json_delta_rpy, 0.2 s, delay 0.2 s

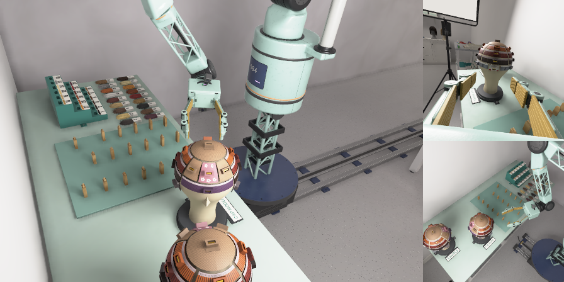R 582 317 184, 45 87 -18, 89 -46 0, 100. Camera 1040 1067 788, -44 -68 -59, -87 49 8

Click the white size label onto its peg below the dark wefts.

{"done": true}
